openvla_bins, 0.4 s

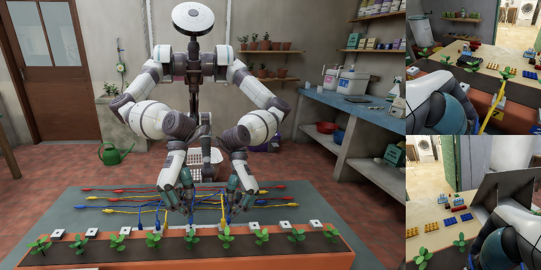R -41 210 582, 40 91 13, -60 36 -71, 0, tips 20 49 154, 24 70 156, 9 55 89. L 93 250 679, -41 91 8, -67 -37 64, 0, tips 20 -49 154, 25 -70 156, 9 -54 89. Base. Camera 602, 0 -92 -39

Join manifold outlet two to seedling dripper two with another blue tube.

128 128 128 128 128 128 0 128 128 128 128 128 128 128 128 128 128 129 129 128 128 128 0 128 128 128 128 128 128 128 128 128 128 128 128
